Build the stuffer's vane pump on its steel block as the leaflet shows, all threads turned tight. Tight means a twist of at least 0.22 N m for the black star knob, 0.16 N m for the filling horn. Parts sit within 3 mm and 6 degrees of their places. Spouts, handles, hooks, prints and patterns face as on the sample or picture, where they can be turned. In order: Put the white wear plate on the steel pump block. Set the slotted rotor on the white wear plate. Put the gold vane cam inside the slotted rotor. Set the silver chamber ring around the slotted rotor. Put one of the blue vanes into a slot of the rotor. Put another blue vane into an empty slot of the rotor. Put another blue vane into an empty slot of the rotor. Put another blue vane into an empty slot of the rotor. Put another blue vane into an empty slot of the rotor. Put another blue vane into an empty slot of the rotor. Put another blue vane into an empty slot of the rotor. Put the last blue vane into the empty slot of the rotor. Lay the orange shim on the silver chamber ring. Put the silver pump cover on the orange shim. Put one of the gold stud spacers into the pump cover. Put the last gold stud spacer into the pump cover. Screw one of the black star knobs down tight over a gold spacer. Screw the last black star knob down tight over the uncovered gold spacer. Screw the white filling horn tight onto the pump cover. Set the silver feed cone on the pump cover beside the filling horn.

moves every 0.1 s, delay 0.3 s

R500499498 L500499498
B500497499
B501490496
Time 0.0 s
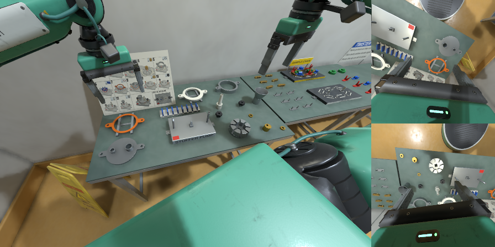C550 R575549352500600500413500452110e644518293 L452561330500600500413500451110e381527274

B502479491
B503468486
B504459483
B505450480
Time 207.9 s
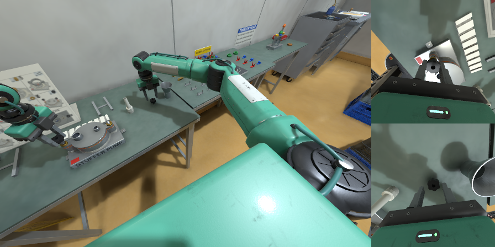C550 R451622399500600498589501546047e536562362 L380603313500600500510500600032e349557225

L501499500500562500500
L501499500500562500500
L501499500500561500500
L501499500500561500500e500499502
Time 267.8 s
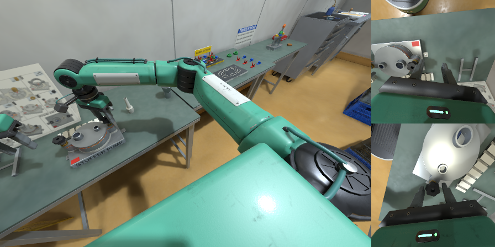C550 R415606340500600498403500524046e507556352 L369592297500600501408500461046e347554208

R503480500 L510499513500488500500
R506465504 L517500524500479500500
R510458510500499500540 L523500533500472500500
R519466524500498500540 L526500538500467500500
R528483536500498500540e524490511 L527501540500465500500
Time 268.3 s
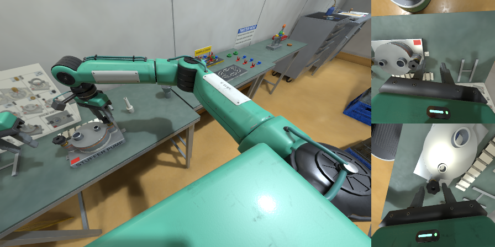C550 R415602340500600498403500526046e507554352 L371592300500600500411501454038e348554211

R534498543500498500519 L527501540500465501500e512497544
R535505544 L527500540500466501500e515495545
R535508543500498500500 L526499539501466500500
R535510543 L526501538501465500500
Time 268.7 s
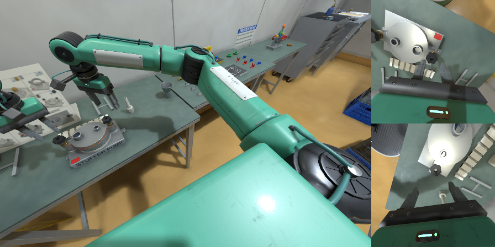C550 R422590350500600498403500524087e514548355 L380592315501600500440501420038e350553228

R534509544500498500500 L526501539501465500500
R535509545 L526501540500465500500
R535508544501498500500 L526501539500466500500
R535508544501498500500 L527500539501466501500
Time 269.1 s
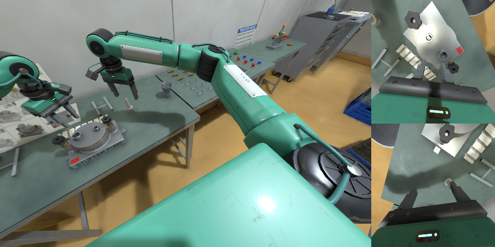C550 R436593368499600498402500521088e527550360 L390593331500600500485500401038e356552245

R534509543500498500500e520503503 L526500539501465501500
R534509543500498500500 L526500539501465500500e533496539
R534508544 L525501539500465500500e535495536
R534507544501498499500 L525500539501466500500e538496537
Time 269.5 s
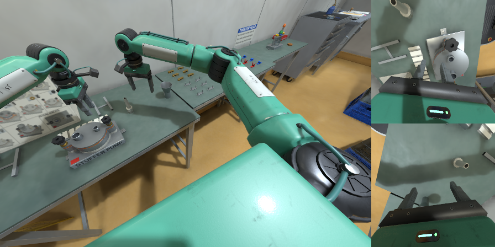C550 R449597387499600498402500518088e539553362 L400594348500600500533500406038e366551262

R533509543 L526502539501465500500e541500535
R530510539500498500500 L525502538501466500500e543502533
R521512526 L522507533500467501500
R511513512 L518513526500470501500
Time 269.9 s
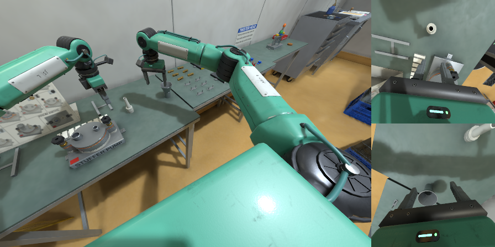C550 R463601405500600498401500516088e546553363 L410594365500600500575499433038e380549277

R502509502 L510517514501477500500
L502516504501485500500
L498510499501493500500
hold
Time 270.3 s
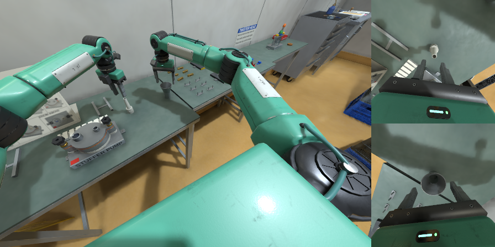C550 R472607417499600498401500514088e548556363 L420598379500600499597500475038e396551289

R501499498
L501499498
hold
hold
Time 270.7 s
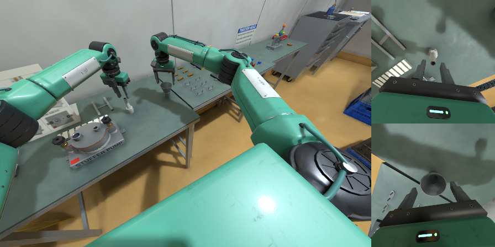C550 R472608417500600498401500514088e548556364 L420602381500600500599500488038e398553290

hold
R499498498 L499499498
R498498498 L498499497
hold
R499499498
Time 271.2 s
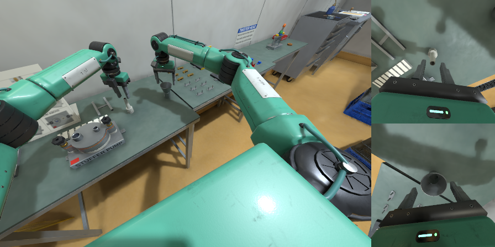C550 R472608417500600498401500514088e548556363 L421602381500600500599500488038e397553290

hold
hold
hold
hold
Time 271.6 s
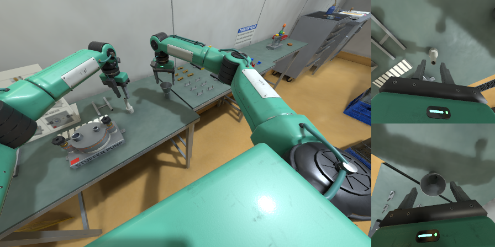C550 R472608417500600498401500514088e548556363 L420602380500600500599500488038e397553290

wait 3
L500508498
L500518498
L500528498
L500532498
L500530498
L499523498
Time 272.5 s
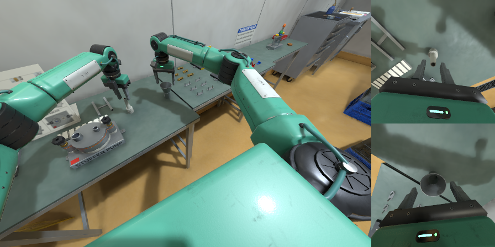C550 R472608417500600498401500514088e548556364 L420606380500600500599500488038e396555290

L500512498
hold
hold
L500499498500500500462
